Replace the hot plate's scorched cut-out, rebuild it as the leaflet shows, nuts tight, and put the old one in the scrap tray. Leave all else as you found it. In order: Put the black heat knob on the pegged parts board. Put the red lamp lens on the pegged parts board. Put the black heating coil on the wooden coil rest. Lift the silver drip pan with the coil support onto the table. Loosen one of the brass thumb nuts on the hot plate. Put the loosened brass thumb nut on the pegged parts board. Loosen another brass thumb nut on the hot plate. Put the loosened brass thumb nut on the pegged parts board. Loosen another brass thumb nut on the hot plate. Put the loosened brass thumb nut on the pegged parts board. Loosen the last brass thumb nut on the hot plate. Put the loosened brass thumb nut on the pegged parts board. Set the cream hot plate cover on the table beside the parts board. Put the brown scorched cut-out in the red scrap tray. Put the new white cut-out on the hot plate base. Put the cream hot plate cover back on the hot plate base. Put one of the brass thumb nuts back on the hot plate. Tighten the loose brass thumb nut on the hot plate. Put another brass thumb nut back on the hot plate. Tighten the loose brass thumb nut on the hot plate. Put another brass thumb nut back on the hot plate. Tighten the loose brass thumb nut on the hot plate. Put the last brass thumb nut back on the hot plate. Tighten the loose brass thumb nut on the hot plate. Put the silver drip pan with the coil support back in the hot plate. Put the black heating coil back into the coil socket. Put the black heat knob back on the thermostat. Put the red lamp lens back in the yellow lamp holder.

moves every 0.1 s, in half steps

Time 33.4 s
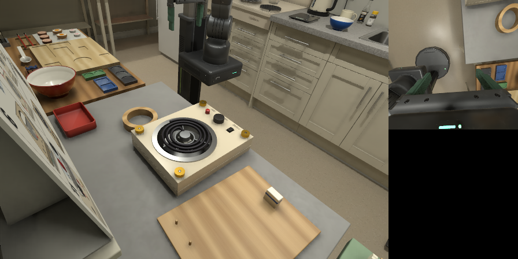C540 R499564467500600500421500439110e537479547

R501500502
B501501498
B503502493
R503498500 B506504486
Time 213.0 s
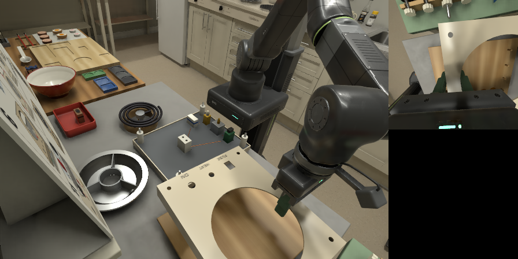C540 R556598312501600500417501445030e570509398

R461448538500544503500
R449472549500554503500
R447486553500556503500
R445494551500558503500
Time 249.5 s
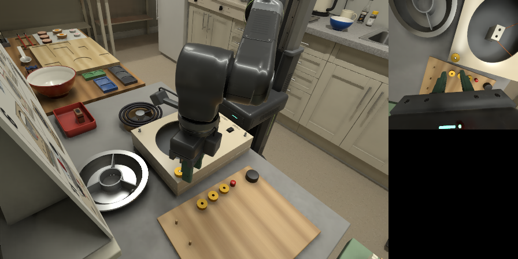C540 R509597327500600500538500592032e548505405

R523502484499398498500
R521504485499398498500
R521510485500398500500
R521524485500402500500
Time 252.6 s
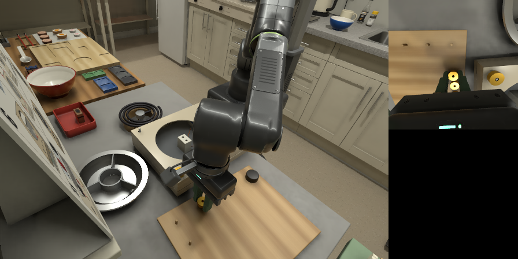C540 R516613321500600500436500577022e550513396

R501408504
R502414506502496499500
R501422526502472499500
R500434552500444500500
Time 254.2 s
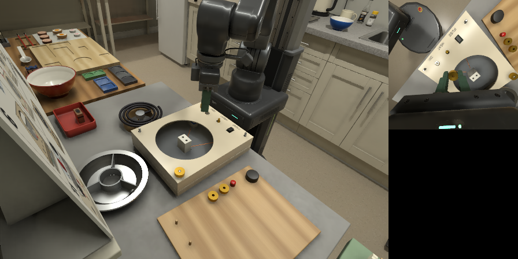C540 R516592383500600499496499400022e558482448

R502498599501392502500
R501502595501394502500
R501516578500410500500
R503528559502432499500
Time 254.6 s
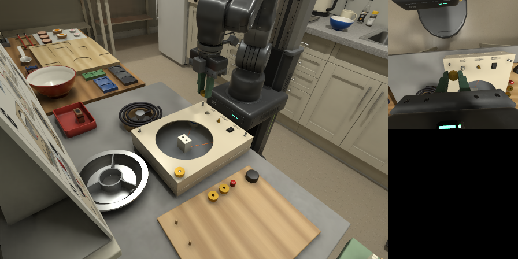C540 R517594404500600499570499428022e562479461

R500522532503462500500
hold
hold
R500498500
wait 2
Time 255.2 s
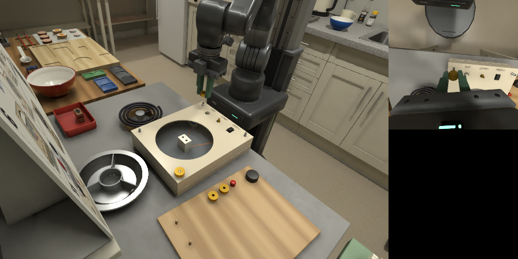C540 R517596406500600500577500436022e562479462

R500500500
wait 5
R502510499
R502520499
R503526500
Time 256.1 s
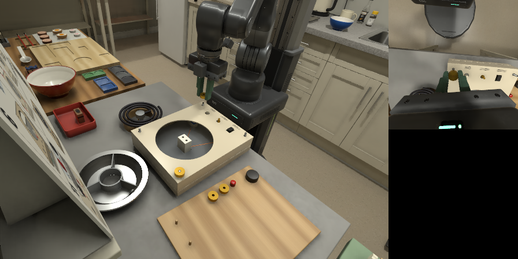C540 R517599406500600501577500436022e562480460

R503524500
R503520500
R500516500
hold
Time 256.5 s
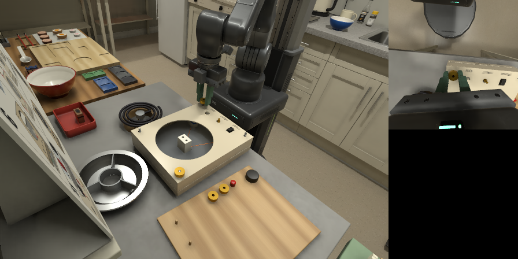C540 R517603406500600501577500436022e560480457

R500502500
hold
hold
R500504500
R500510500497508500500
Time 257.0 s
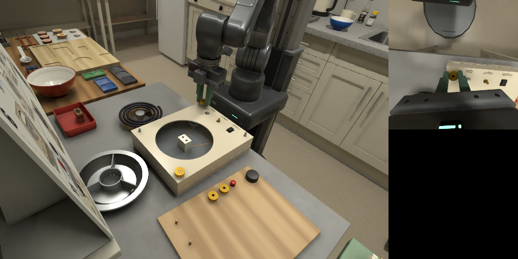C540 R517604406500600500577500436022e560480456

R500508500498548501500
R500504500500594500500
R500504500500616500500
R500504500500620500500
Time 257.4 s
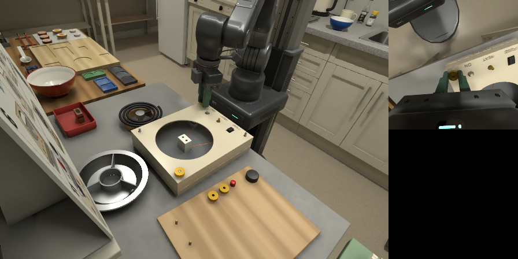C540 R517605406500600500530500405022e560480456

R500502500500622500500
R500502500500622500500
R500502500500622500500
R500502500500620500500
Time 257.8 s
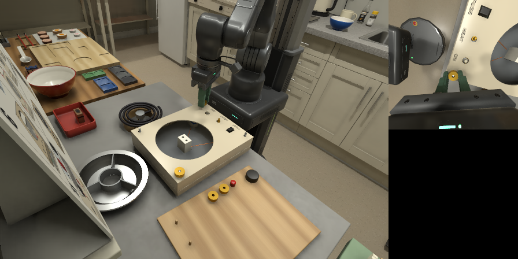C540 R517605406500600500444500417022e560480456

R500502500500620500500
R500502500499622498500
R500502500499622498500
R500502500500622500500
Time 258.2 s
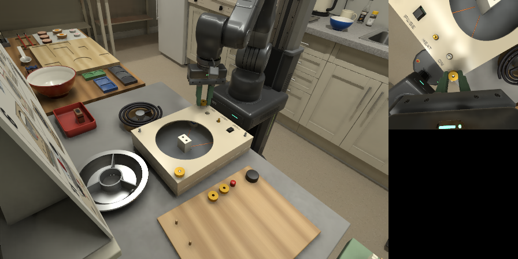C540 R517605406500600500400500492022e560480456

R500502500500620500500
R500502500499620498500
R500502500499622498500
R500502500500622500500
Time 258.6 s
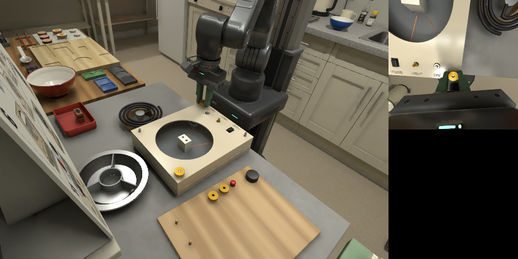C540 R517605406500600500431500573022e559480456

R500502500500622500500
R500502500499620498500
R500502500499620498500
R502502499500622500500
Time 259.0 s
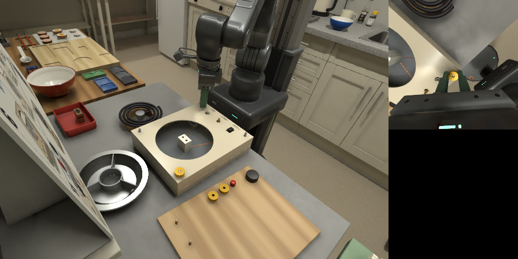C540 R517605406500600500514500599022e559480456

R502502499500622500500
R502502499500622500500
R500502500500620500500
R500502500500620500500
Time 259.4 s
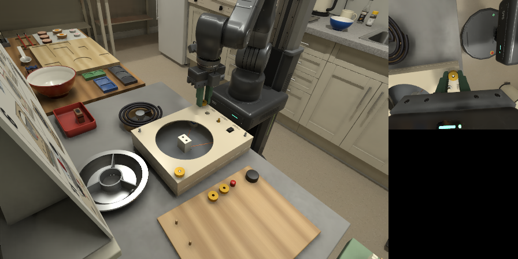C540 R517605406500600500586500551022e559480455

R500502500500622500500
R502502499500614500515
R502502499500572500509
hold
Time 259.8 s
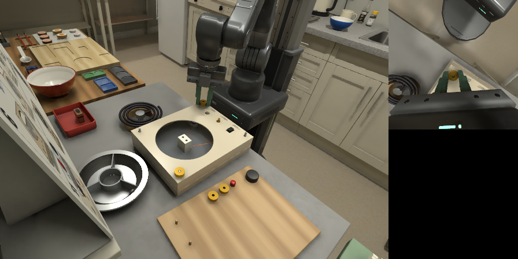C540 R517605406500600500598500479035e559480455

R500500500500504500500
hold
hold
R501500502500492500500
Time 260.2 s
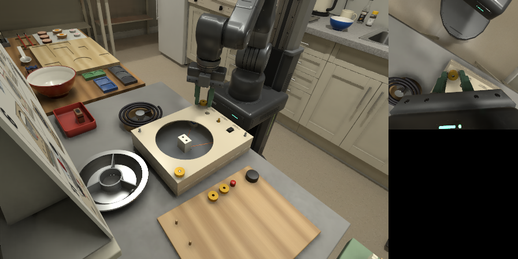C540 R517605406500600500597500477031e559480455

R501500502500452500500
R500500500500410500500
R500500500500390500500
R500500500500386500500
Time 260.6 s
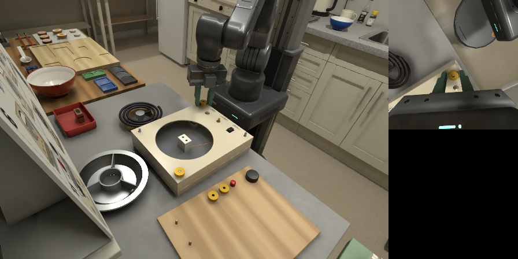C540 R517605406500600500598500521031e559480455

R500500503500384500500
R500500503500384500500
R501498502500386500500
R500498500500386500500
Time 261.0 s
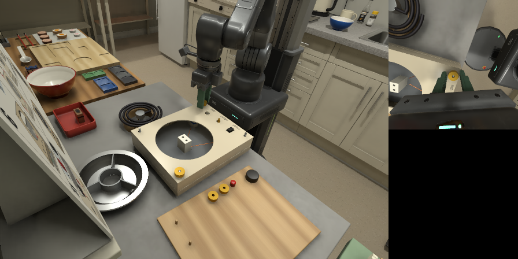C540 R517605406500600500548500588031e559480455

R500500500500386500500
R500500500500386500500
R501500502500384500500
R501500502500384500500
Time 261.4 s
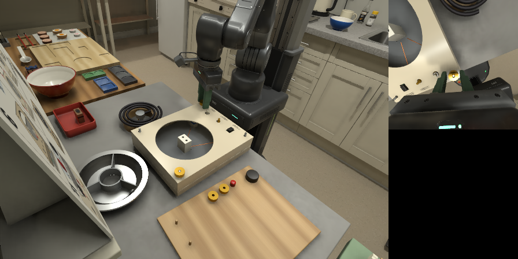C540 R517605406500600500465500594031e559480456

R500500500500386500500
R500498500500386500500
R498498501500384500500
R500500503500384500500
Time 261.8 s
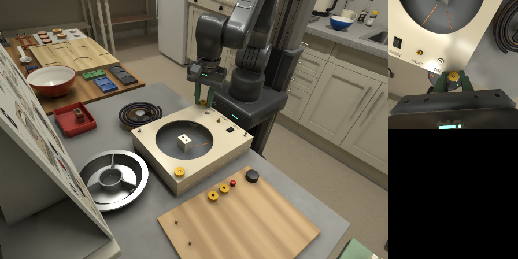C540 R517605406500600500403500525031e559480456

R501500502500386500500
R501500502500386500500
R500498500500386500500
R500500500498386501500
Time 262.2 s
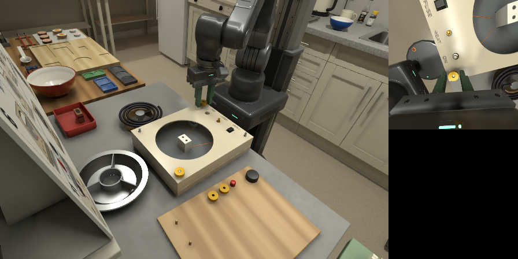C540 R517605406501600500418501443031e559480455

R500500500498384501500
R501498502501392502469
R500498500501432502500
R500500500
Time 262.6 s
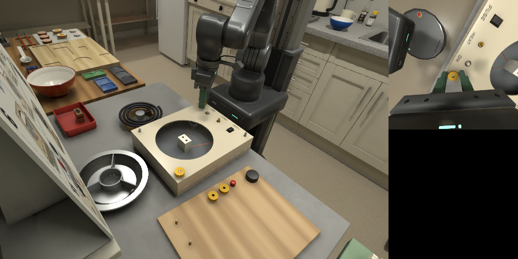C540 R517605406500600500475500403027e559480455

hold
hold
hold
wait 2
R500500500500546500500
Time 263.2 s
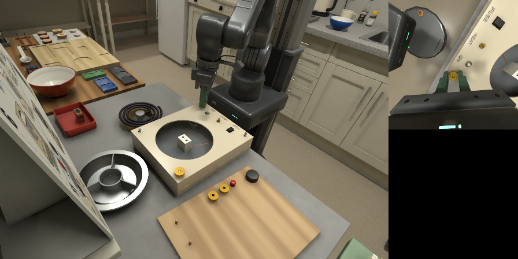C540 R517605406500600500473500404022e559480455

R500500500500594500500
R500500500500614500500
R500500500500616500500
R500500500500616500500
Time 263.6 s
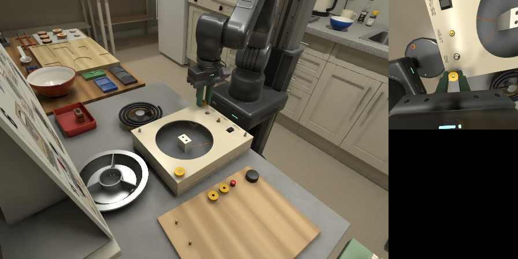C540 R517605406500600500410500456022e559480455

R501500502500614500500
R501500502500614500500
R501500502500614500500
R501500502500616500500
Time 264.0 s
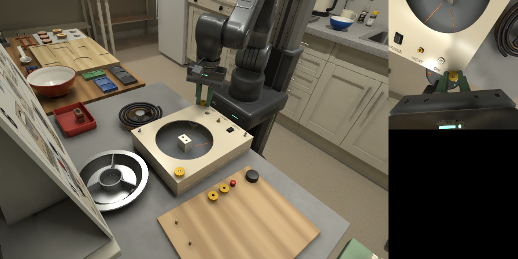C540 R517605406500600500408500539022e559480455

R501500502500616500500
R501500502500614500500
R501500502500614500500
R501500502500616500500
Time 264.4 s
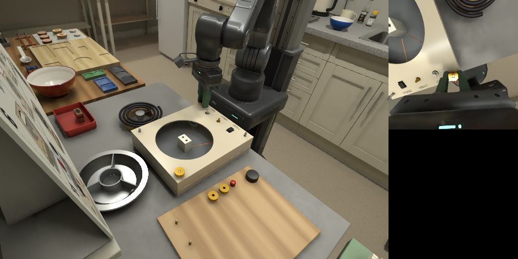C540 R517605406500600500469500595022e559480455

R503500500500616500500
R503500500500614500500
R503500500500614500500
R503500500500616500500
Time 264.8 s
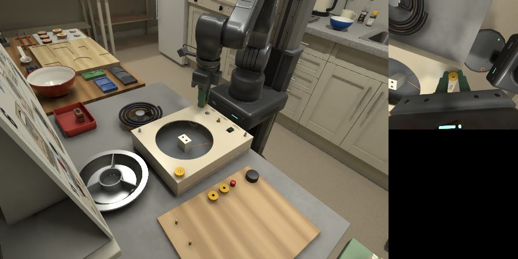C540 R517605406500600500542500591022e559480456

R502500499500616500500
R502500499500614500500
R502500499500614500500
R502500499500614500500
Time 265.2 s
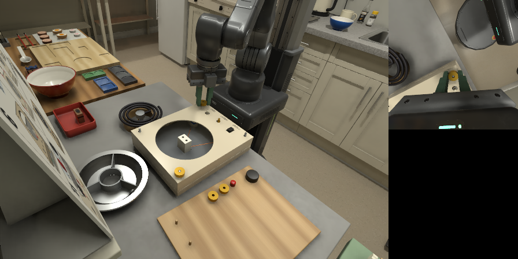C540 R517605406500600500598500517022e559480455

R502498499500608500515
R502498499500568500509
R502498499500524500500
hold
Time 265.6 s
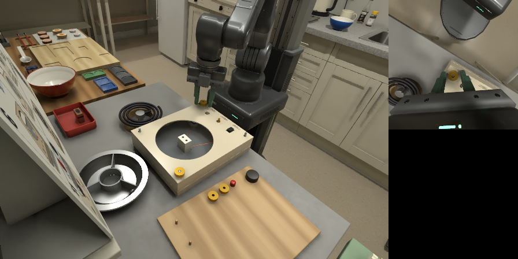C540 R517605406500600500597500476037e559480456

R500500500
hold
hold
hold
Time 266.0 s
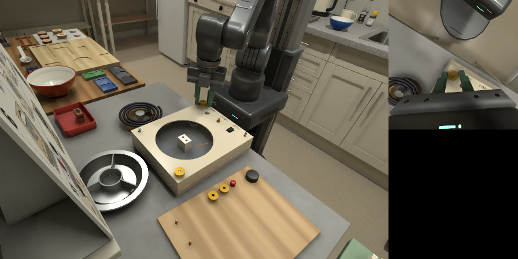C540 R517605406500600500597500477031e559480455

R500498500500492500500
R500498500500454500500
R500500500500410500500
R501500502500388500500
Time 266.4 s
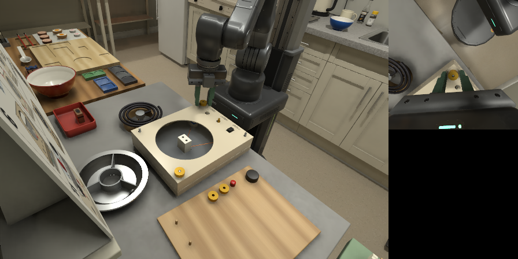C540 R517605406500600500598500521031e559480455

R501500502500386500500
R500500500500386500500
R500500500500386500500
R500500500500384500500
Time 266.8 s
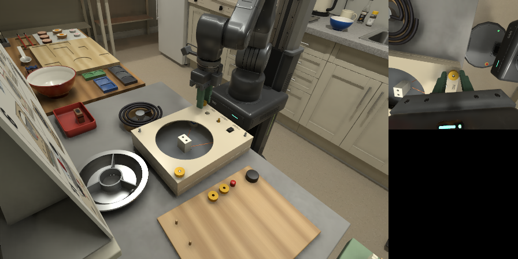C540 R517605406500600500548500588031e559480455

R500500503500384500500
R500500503500386500500
R500498500500386500500
R500498500500384500500
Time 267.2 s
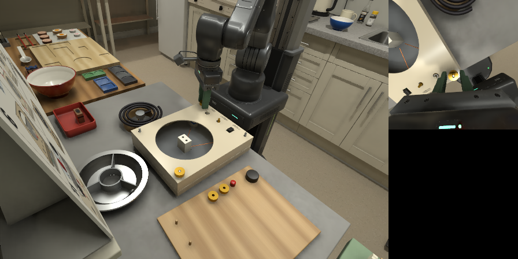C540 R517605406500600500465500594031e559480455

R500500500500384500500
R501500502500386500500
R501500502500386500500
R501500502500386500500
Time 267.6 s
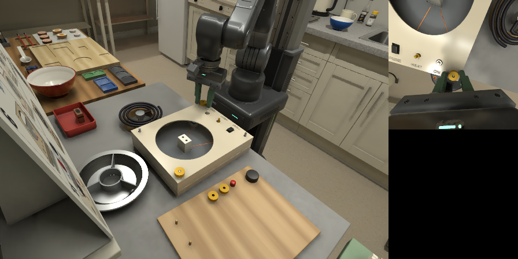C540 R517605406500600500406500535031e559480456

R500500500500386500500
R500500500500384500500
R498500501500384500500
R498498501500386500500
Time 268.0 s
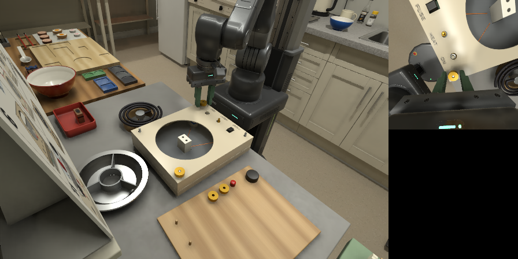C540 R517605406501600500408500462031e559480455

R501498502498386501500
R501500502498384501500
R501500502501392502469
R500500500501434502500
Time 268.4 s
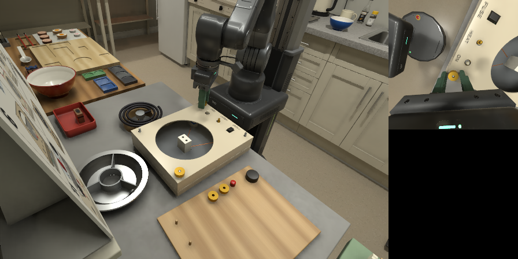C540 R517605406500600500473500404031e559480455

R500500500500476500500
hold
hold
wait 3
R500500500500548500500
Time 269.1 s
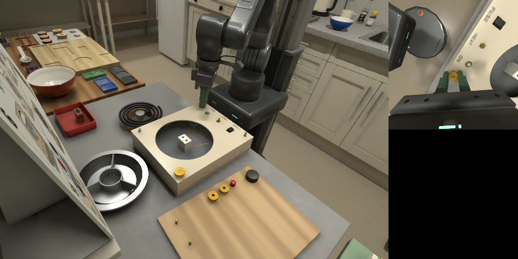C540 R517605406500600500477500403022e559480455

R500500500500596500500
R500500500500614500500
R500500500500614500500
R500500500500614500500
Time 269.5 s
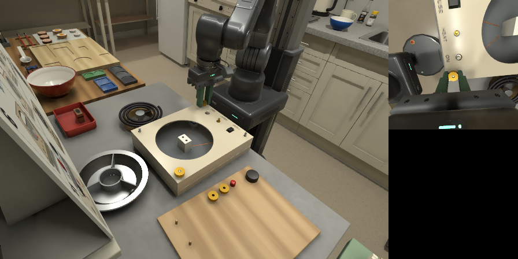C540 R517605406500600500416500446022e559480455

R500500500500614500500
R501500502500616500500
R501500502500616500500
R501498502500614500500
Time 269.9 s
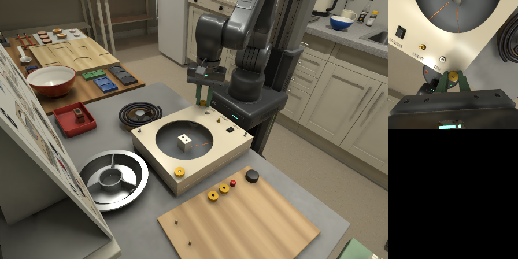C540 R517605406500600500404500529022e559480455

R501498502500614500500
R501498502500616500500
R501498502500616500500
R501498502500614500500
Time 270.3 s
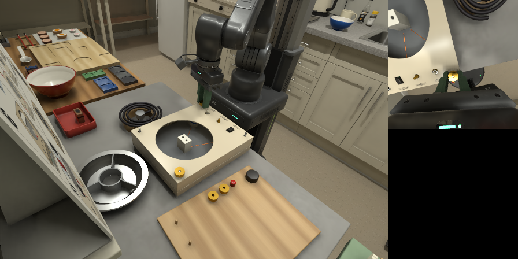C540 R517605406500600500459500591022e559480455

R503498500500614500500
R503498500500614500500
R503498500500616500500
R502498499500616500500
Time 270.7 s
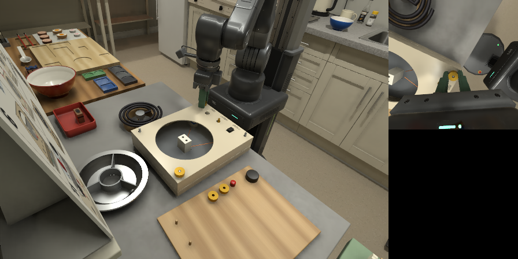C540 R517605406500600500542500591022e559480455

R502498499500614500500
R502498499500614500500
R502498499500616500500
R502498499500616500500
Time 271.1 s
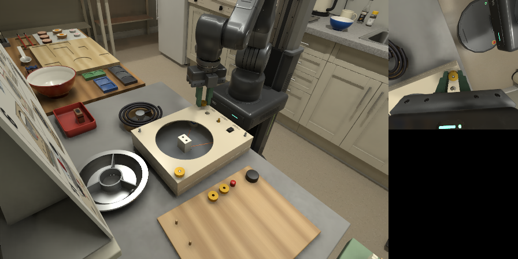C540 R517605406500600500596500528022e559480455

R502498499500606500514
R502498499500568500509
hold
hold
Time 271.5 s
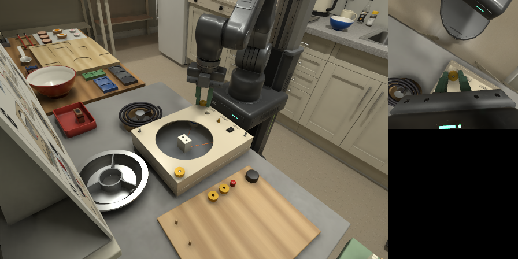C540 R517605406500600500597500477024e559480455

hold
hold
R498500501500492500500
R498500501500452500500
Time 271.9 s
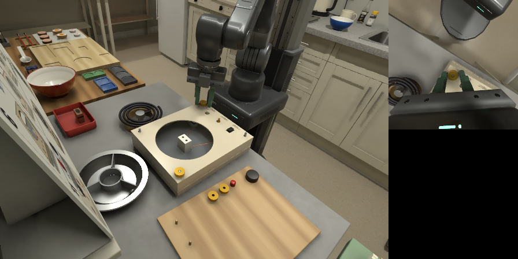C540 R517605406500600500597500477031e559480455

R500500500498410501500
R501500502498390501500
R501498502500386500500
R500498500500384500500
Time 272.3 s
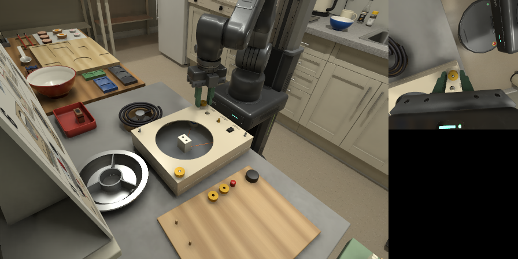C540 R517605406500600500591500541031e559480455

R500500500500384500500
R501500502500386500500
R501500502500386500500
R500500500500386500500
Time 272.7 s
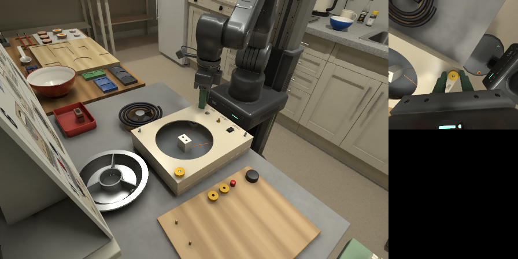C540 R517605406500600500518500598031e559480455

R498500501500386500500
R498500501500384500500
R501500502500384500500
R501500502500386500500
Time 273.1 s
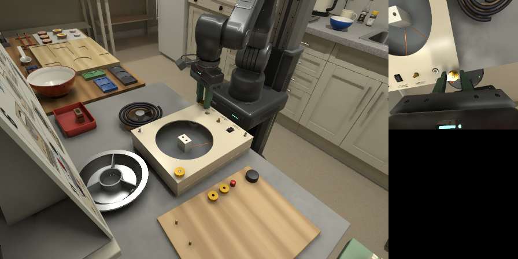C540 R517605406500600500446501584031e559480455

R500498500500386500500
R500498500501384502500
R500500500500384503500
R501500502500386500500
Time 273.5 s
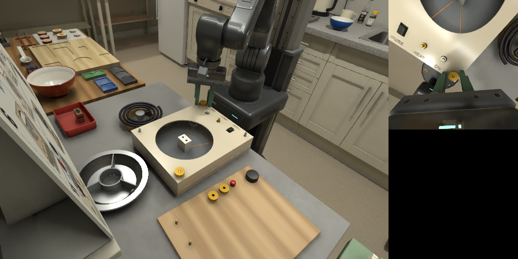C540 R517605406500600500400500503031e559480455

R501500502500386500500
R500500500500386500500
R500500500500386500500
R498500501500384500500
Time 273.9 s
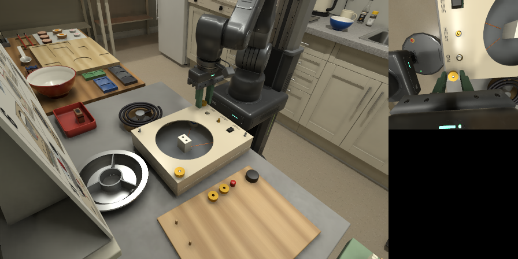C540 R517605406500600500424500435031e559480455

R500500503500392500469
R501498502500432500500
hold
hold
